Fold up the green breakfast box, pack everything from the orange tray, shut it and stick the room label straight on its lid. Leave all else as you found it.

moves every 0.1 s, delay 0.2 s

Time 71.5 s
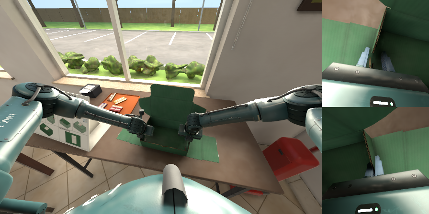C542 R538639334506597524598500478003e593542299 L481637347512587547597500475034e414547308 E505542

L499511503
hold
hold
L499511502502499499466
hold
L499512502
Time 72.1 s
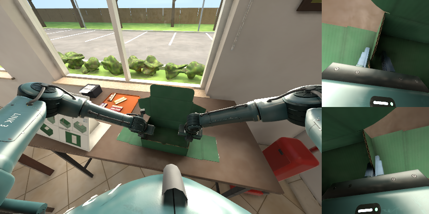C542 R538639334505597524598500478003e593543299 L482639349512588547597500475034e415547309 E505542

hold
hold
hold
hold
hold
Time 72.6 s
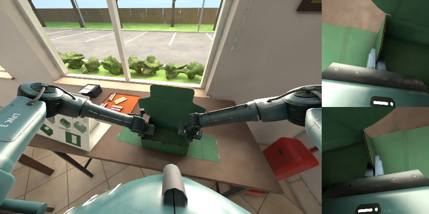C542 R538639334505597524598500478003e593543299 L481638349511587547597500477003e415547309 E505542

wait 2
R500504500499500500500 L501507502501501499500
R502501501500500500500 L503502502500500500500
R514500498 L515501499
R527500494e526505485 L529501496
R534500492 L536501492
R532500492 L533501492
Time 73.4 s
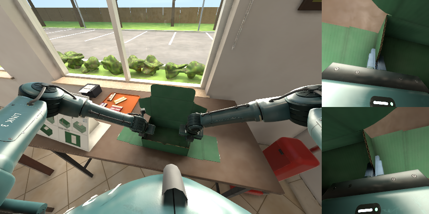C542 R541639333506597524598500478003e595542297 L483638349510588547597501477003e417547309 E505542

R519500495 L521501495e516503504
Le507499502
R500500500
hold
R499501501500500500540
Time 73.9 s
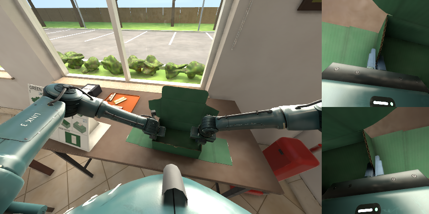C542 R553639330506597524598500478003e606543290 L496638346510588547597501477003e427550312 E505542

R499500501500500500540 L500505501
R500498500500500500540 L499509501
R500486499499500500540
R499473498497500501540 L498510501
R498462497496499501540e507476494
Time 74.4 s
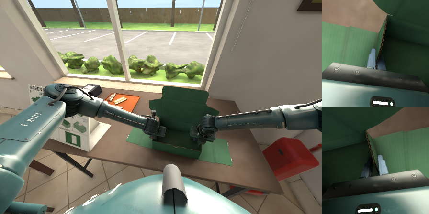C542 R553639331506597524598500478022e606543291 L496639346511588547597501477003e427550313 E505542

R502460495495499501540e508474492
R516467490492499503540
R532479486490499505540
R546495482488500506540
R552508482488500506534
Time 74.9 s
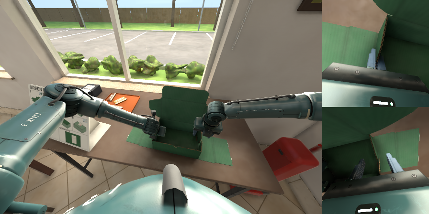C542 R555621328503599517598500479067e612532286 L496638346511588547597500477003e428550313 E505542

R549526486492500504500
R540538490
R523529494e508517489
R508511499
hold
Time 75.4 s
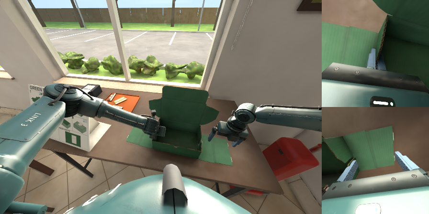C542 R579628320495600501598505479110e625537269 L496638346511588547597501477003e427550313 E505542

hold
R500501501
hold
hold
R500500500
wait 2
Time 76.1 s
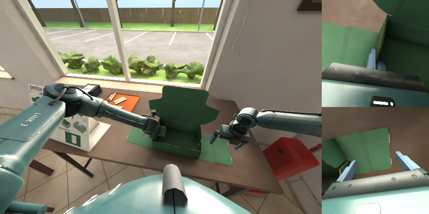C542 R581630319495600501598505479110e626539268 L496638346511588547597501477003e427550313 E505542

hold
R500512500
R500522499500501500500
R501525498
R500522499
R499518500
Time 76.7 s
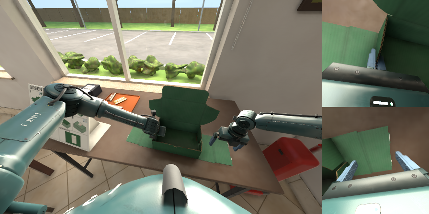C542 R581634318495600501598505478110e626541269 L496638346511588547597501477003e427550313 E505542

R499513500
hold
hold
R500506500
R500506500500500502500
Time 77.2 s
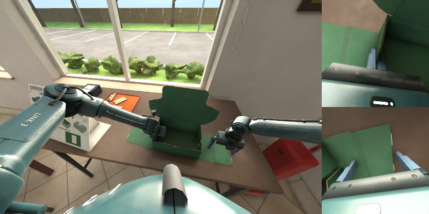C542 R581641318497600502597504478110e624544271 L496638346511588547597500477003e428550313 E505542

hold
R497504501 L499514501
R494503502 L499517500
R490502503 L499518500
R488502503
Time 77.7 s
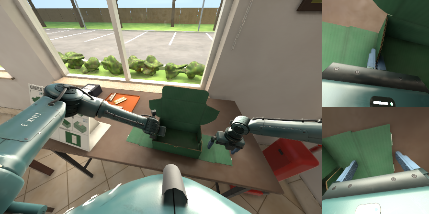C542 R581641318498600501597503478110e624544272 L496638347511588547597500477003e427550313 E505542

R491502503
hold
hold
R495500502499500500500e497495505
R496497502499500496500e495493508
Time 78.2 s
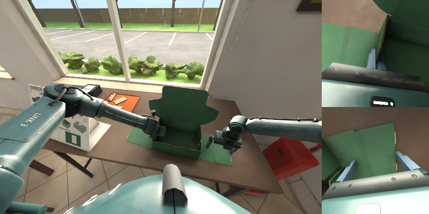C542 R579641319498600501597503478110e623544273 L496638347511588547597500477003e427550313 E505542

R495496502497500491500
R495495502496500487500
R494495502496500486500
R493495502497500486500e481500521
R492495503497500490500e486505514
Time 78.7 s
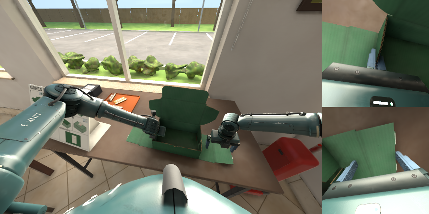C542 R579639319514599497596486478110e619542279 L496638347511588547597500477003e427550313 E505542

R491495503498500494500e492504508
R491495503e496502504
R490494503e497499503
R489493503
R488493503
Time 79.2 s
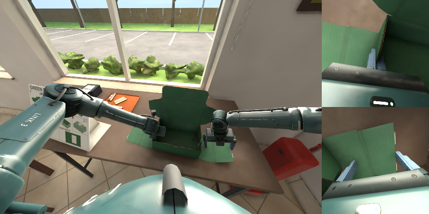C542 R577635319529596494593471478110e613543285 L496638346511588547597500477003e427550313 E505542

R488494503
R488495503
R490498503
hold
hold
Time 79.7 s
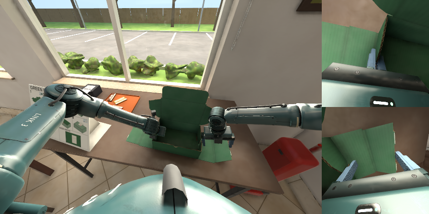C542 R574631320529595494593470479110e611541287 L496639347511588547597500477003e427550313 E505542

hold
hold
hold
R503508500
R510514498
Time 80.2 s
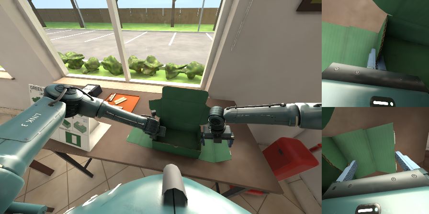C542 R573631320529595494593470479110e611541287 L496639347511588547597500477003e427550313 E505542

R514519497
R514519497
R513517498500500502500
R513515499500500505500
R513512498501501509500
